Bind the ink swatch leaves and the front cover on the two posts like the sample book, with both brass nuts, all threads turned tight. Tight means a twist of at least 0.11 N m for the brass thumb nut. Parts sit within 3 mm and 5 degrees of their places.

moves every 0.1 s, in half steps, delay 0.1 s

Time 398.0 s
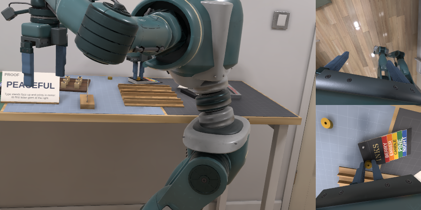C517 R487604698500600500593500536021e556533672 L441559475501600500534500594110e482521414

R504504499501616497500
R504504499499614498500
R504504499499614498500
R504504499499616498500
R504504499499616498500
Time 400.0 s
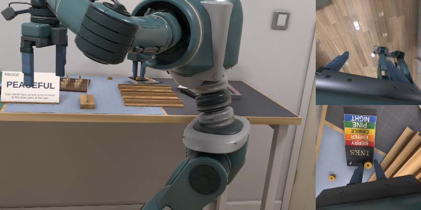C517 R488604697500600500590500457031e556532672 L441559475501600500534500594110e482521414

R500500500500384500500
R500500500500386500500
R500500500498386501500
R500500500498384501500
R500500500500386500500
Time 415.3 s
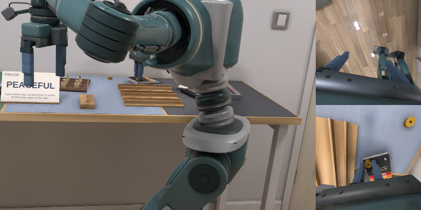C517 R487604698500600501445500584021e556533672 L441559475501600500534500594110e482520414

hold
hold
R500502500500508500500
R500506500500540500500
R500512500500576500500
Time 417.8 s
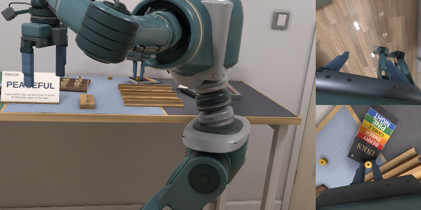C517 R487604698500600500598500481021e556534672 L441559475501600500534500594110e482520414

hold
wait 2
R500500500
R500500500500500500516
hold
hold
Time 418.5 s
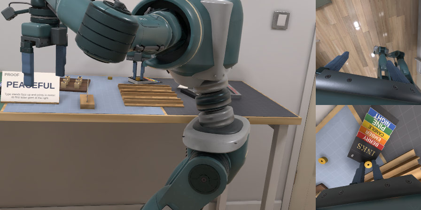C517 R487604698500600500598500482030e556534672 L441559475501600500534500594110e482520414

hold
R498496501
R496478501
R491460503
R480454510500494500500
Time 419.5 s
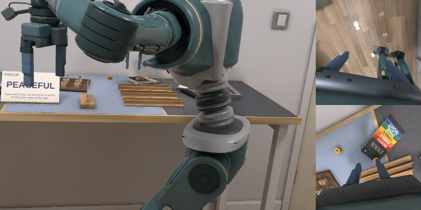C517 R480594701500600500599500514043e548536673 L441559475501600500534500594110e482520414

R476500511500426500500
R476500511500426500500
R476500511501426502500
R476500511501426502500
R476500511500426500500
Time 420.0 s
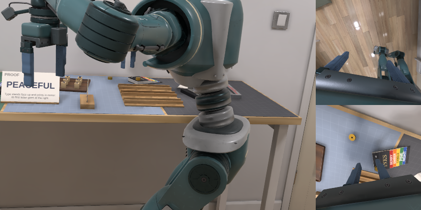C517 R473594704500600500566500575043e540538672 L441559475501600500534500594110e482520414

R476500511500426500500
R476500511500426500500
R476500511500426500500
R476500511501426502500
R476500511501426502500
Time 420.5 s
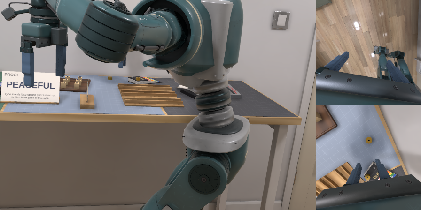C517 R466594707500600500501500600043e531539671 L441559475501600500534500594110e482520414

R476500511500426500500
R476500511500424500500
R476500511500426500500
R476500511500428500500
R474510512500434500500
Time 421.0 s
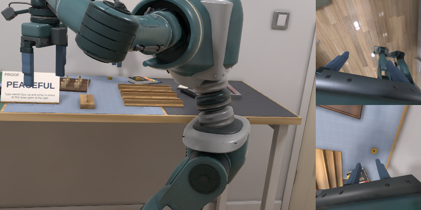C517 R460594710500600499436500577043e521538669 L441559475501600500534500594110e482520414

R474522512501446502500
R478534510503466501500
R484536508502486499500
R491524503500496500500
R496508501
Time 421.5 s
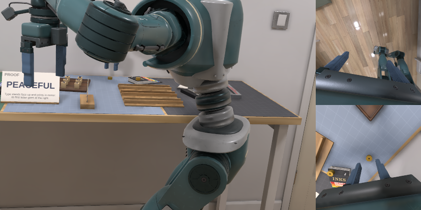C517 R454601712500600500414500551043e512540665 L441559475501600500534500594110e482520414

hold
hold
hold
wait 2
R500512500500500500494
R500524500
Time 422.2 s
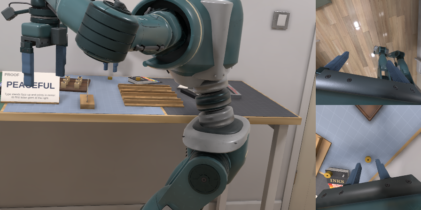C517 R454601712500600500414500551043e512541665 L441559475501600500534500594110e482520414

R500530500
R500530500
R500526500
R500520500500500500464
R500510500
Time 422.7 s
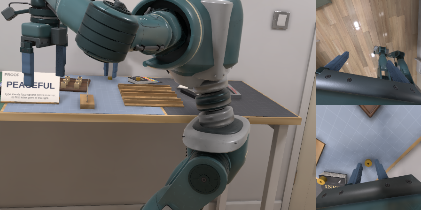C517 R454609712500600500414500551032e509544663 L441559475501600500534500594110e482520414

hold
hold
R500496500
R502478499
R506454500
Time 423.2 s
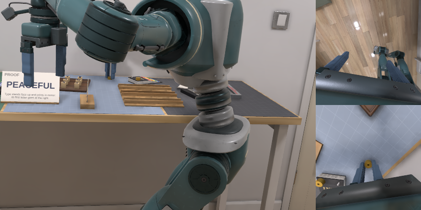C517 R454609712500600500414500551021e510543664 L441559475501600500534500594110e482520414

R520434497500496500500
R532428494500490500500
R535448496500470500500
R530476495497450499500
R528494496497438499500
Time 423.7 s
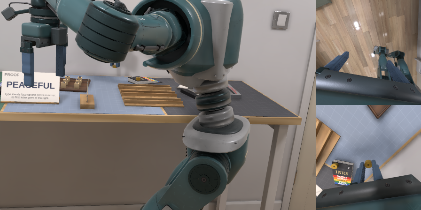C517 R461594712499600501407499536021e524538670 L441559475501600500534500594110e482520414

R531500497500430500500
R531500497500426500500
R530500495500426500500
R530502495500426500500
R530502495497426499500
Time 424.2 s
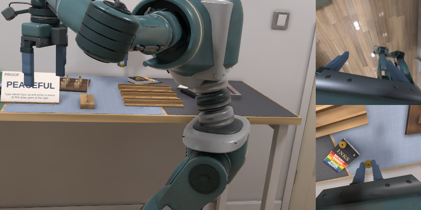C517 R469594711500600501405500469021e534537672 L441559475501600500534500594110e482520414

R528506496497432499500
R528512496500442500500
R526522497500462500500
R525530497500482500500
R515520499
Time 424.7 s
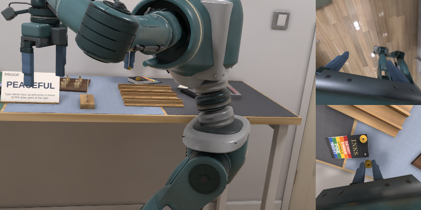C517 R477597710500600500432500427021e542537673 L441559475501600500534500594110e482520414

hold
hold
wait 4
R499502498
R503506497
R507508495
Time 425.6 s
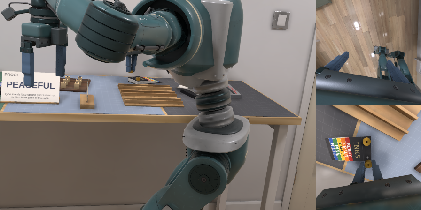C517 R478599709500600500433500426021e543537673 L441559475501600500534500594110e482520414

R507508495
R506508493
R506508493
R505508496
R502508499
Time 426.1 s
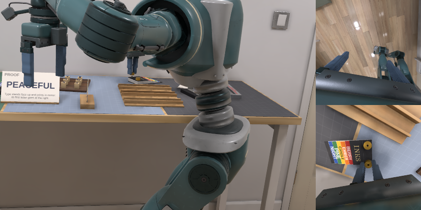C517 R480602708500600500433500426021e545537673 L441559475501600500534500594110e482520414

R500506500
R498506501
R498506501
R500506500
R500506500
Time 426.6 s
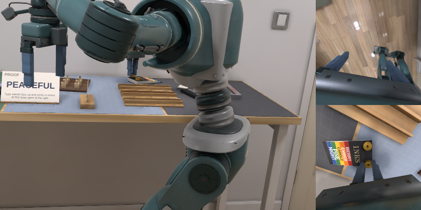C517 R480603708500600500433500426021e545538673 L441559475501600500534500594110e482520414

R500506500
hold
hold
R500500500
hold
hold
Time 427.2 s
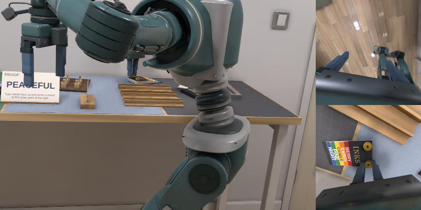C517 R480604708500600500433500426021e545538673 L441559475501600500534500594110e482520414

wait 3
R500502500500548500500
R501504502500598500500
R501504502500614500500
R501504502500614500500
R501506502500614500500
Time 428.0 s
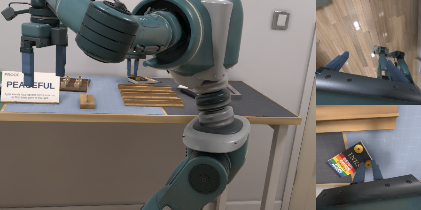C517 R480604708500600500401500486021e545538672 L441559475501600500534500594110e482520414

R501506502500610500500
R501506502500582500500
R501506502500554500500
R501506502502542499500
R499506503502538499500
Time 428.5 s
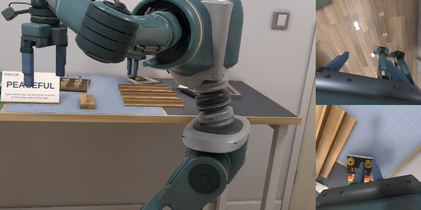C517 R480604708500600500420500560021e545539672 L441559475501600500534500594110e482520414

R499506503500536500500
R501506502500542500500
R501506502500570500500
R501506502499594498500
R501506502499580498500
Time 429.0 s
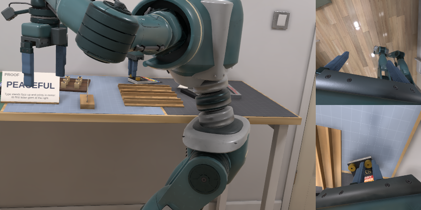C517 R480604708500600500460500592021e545539672 L441559475501600500534500594110e482520414

R501506502502554499500
R501506502502540499500
R501506502500538500500
R501506502500538500500
R501506502500544500500
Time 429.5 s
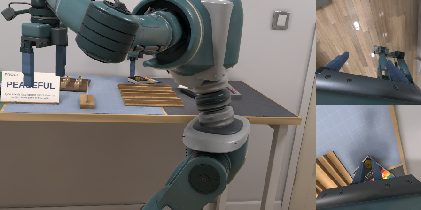C517 R480604708500600500509500600021e545539672 L441559475501600500534500594110e482520414

R501506502499570498500
R501506502499592498500e496494501
R501506502500578500500
R501506502502554499500
R503506501500542500500
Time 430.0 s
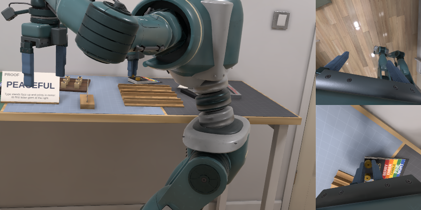C517 R480604708500600500567500574021e545539672 L441559475501600500534500594110e482520414

R503506501500538500500
R503506501499538498500
R503506501499542498500
R503506501501570497500
R503506501501600497500
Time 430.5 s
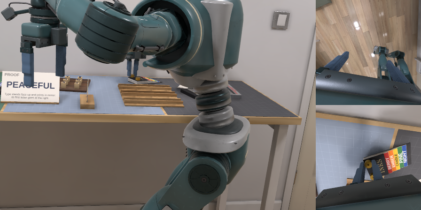C517 R480604708500600500592501540021e545539672 L441559475501600500534500594110e482520414

R502506499499612498500
R502506499499610498500
R502506499499582498500
R502506499499552498500
R502506499499540498500
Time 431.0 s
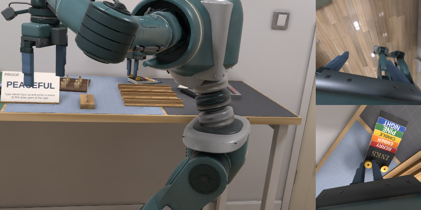C517 R480604708499600500589501453021e545539672 L441559475501600500534500594110e482520414

R502506499499538498500
R502506499499538498500
R502506499499542498500
R502506499499570498500
R502506499499598498500
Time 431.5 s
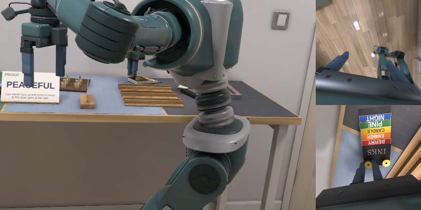C517 R480604708499600500562501422021e545539672 L441559475501600500534500594110e482520414

R502506499499612498500
R502506499499606498500
R502506499499566498500
R502506499499524498510
hold
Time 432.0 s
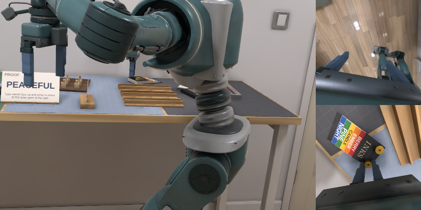C517 R480604708499600501486501401021e545540672 L441559475501600500534500594110e482520414

hold
hold
R500500500500490500500
R500500500500450500500
R500500500500408500500
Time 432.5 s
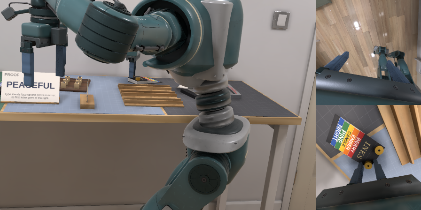C517 R480605708500600500493500400031e545540672 L441559475501600500534500594110e482520414

R500500500500390500500
R500498500500386500500
R500498500500384500500
R500500500500384500500
R500500500500386500500e500494500
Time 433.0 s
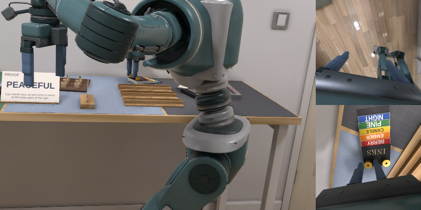C517 R480604708500600500583500444031e545540672 L441559475501600500534500594110e482520414

R500500500500386500500
R500500500500386500500
R500502500498384501500
R500500500498384501500
R500500500500384500500
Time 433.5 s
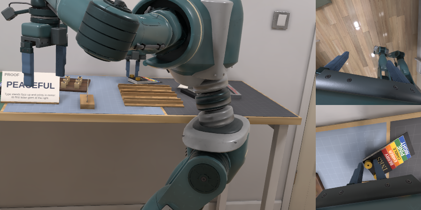C517 R480604708500600500588500548031e545539672 L441559475501600500534500594110e482519414

R500498500500386500500
R500500500500386500500
R500500500500384500500
R500500500500384500500
R500500500498386501500
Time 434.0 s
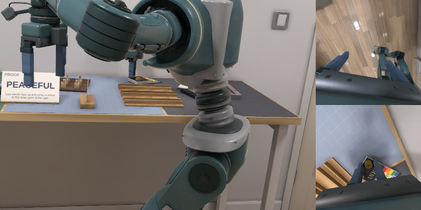C517 R480604708500600500497500600031e545539672 L441559475501600500534500594110e482519414

R500500500498386501500
R500500500500384500500
R500498500500384500500
R500498500500386500500
R500500500498386501500e499490503
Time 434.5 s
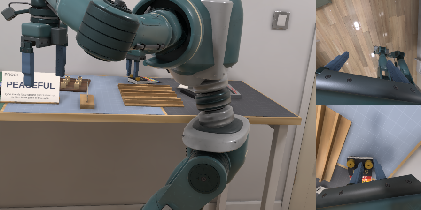C517 R480604708500600500410500543031e545539672 L441559475501600500534500594110e482519414

R500500500498386501500
R501500502500384500500
R500500500500384500500
R500500500500394500470
R500500500500434500500
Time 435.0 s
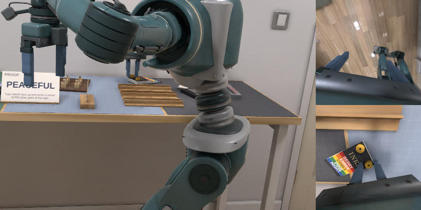C517 R480604708500600500420500441031e545538673 L441559475501600500534500594110e482520414

R500500500500476500500
hold
hold
hold
R498502501500550500500
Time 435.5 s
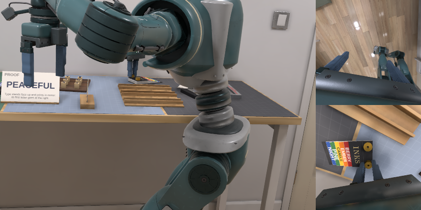C517 R480604708500600501433500426021e545538673 L441559475501600500534500594110e482520414

R498504501500598500500
R498504501500612500500
R498504501500614500500
R498504501500616500500
R498504501500616500500
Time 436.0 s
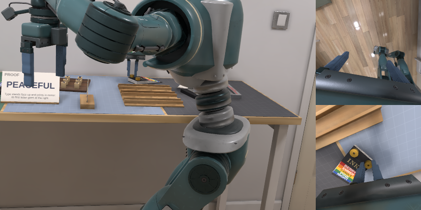C517 R480604708500600500402500518021e544539672 L441559475501600500534500594110e482520414

R498504501500614500500
R499504503500614500500
R499504503500614500500
R501504502500616500500
R501504502499616498500
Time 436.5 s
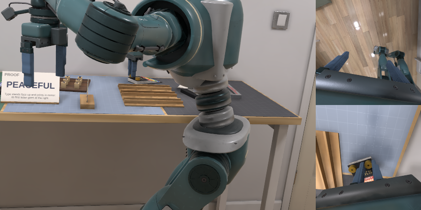C517 R479604708500600500471500596021e544539672 L441559475501600500534500594110e482520414

R501504502499616498500
R501504502502616499500
R503506501502610499500e501492502
R503504501500582500500
R503504501499554498500
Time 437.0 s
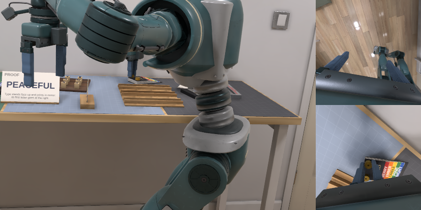C517 R480604708499600500564500577021e544539672 L441559475501600500534500594110e482520414

R503504501499540498500
R503504501500538500500
R503504501500538500500
R503504501499544498500
R503504501499570498500
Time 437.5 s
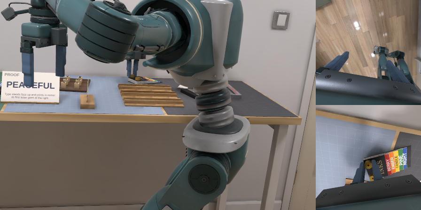C517 R480604709500600500589500546021e544539672 L441559475501600500534500594110e482520414

R503506501500598500500
R504506500499612498500
R504506500499610498500
R504506499501582497500
R504506499499554498500
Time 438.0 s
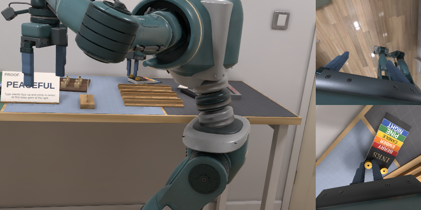C517 R480604709499600500591501458021e545539672 L441559475501600500534500594110e482520414

R504506499499542498500
R504506499499540498500
R504506499499538498500
R504506499499542498500
R504506499499570498500
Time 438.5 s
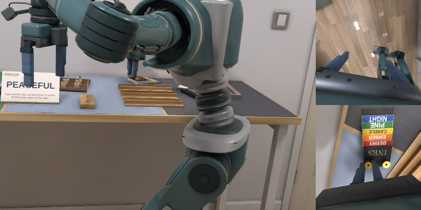C517 R480604709499600500567501426021e545539672 L441559475501600500534500594110e482520414

R504506499499598498500
R503506497499612498500
R501506497499606498500
R501506497499566498500
R502506499499524498510
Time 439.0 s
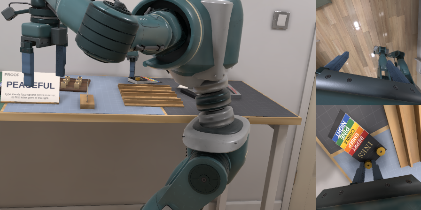C517 R480604708499600501488501401021e545540672 L441559475501600500534500594110e482520414

hold
hold
hold
R502498499500492500500
R500498500498450501500
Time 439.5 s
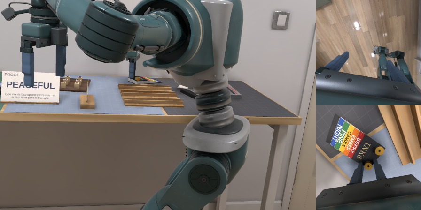C517 R480605708500600500488500401031e545540672 L441559475501600500534500594110e482520414

R500500500498408501500
R500500500500388500500
R500500500500386500500
R500500500500386500500
R500500500501384502500
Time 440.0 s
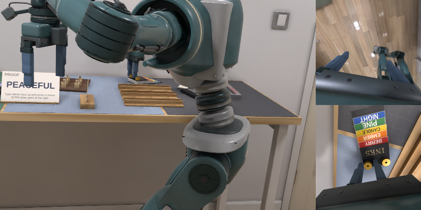C517 R480605708500600500577500436031e545540672 L441559475501600500534500594110e482520414

R500500500501384502500
R500500500500386500500
R498500501500386500500
R498498501500386500500e500494500
R500498500500386500500
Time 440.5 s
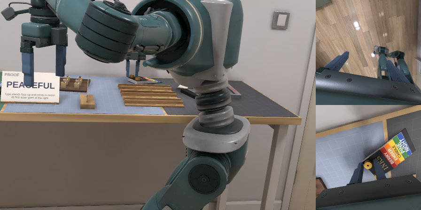C517 R480605708500600500592500539031e545540672 L441559475501600500534500594110e482520414

R500498500500384500500
R500500500500384500500
R500500500498386501500
R500500500498386501500
R500500500500384500500
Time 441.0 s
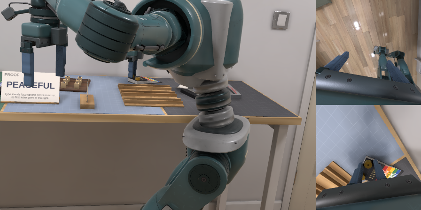C517 R480604708500600500508500600031e545539672 L441559475501600500534500594110e482520414

R500500500500386500500
R500500500500386500500
R500500500500386500500
R500500500500384500500
R500500500498384501500
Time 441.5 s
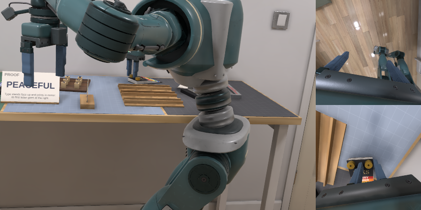C517 R480604708500600500415500553031e544539672 L441559475501600500534500594110e482520414

R500500500498386501500
R500500500500386500500e497490503
R500498500500384500500
R499498503500384500500
R500500500498392501470
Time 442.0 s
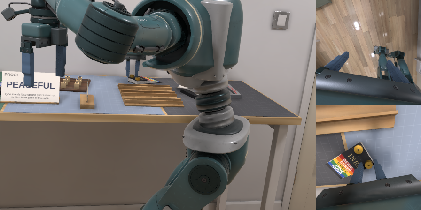C517 R480604708500600500414500449031e544538673 L441559475501600500534500594110e482520414

R500500500498434501500
R500500500500478500500
hold
hold
hold
R500502500500548500500
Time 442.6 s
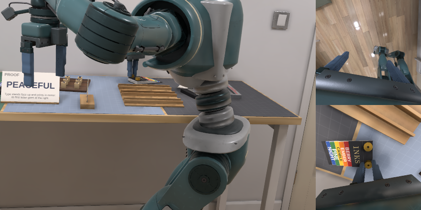C517 R480604708500600500433500426021e544538673 L441559475501600500534500594110e482520414

R500504500500598500500
R498504501502614499500
R498504501502614499500
R498504501500616500500
R498504501500616500500
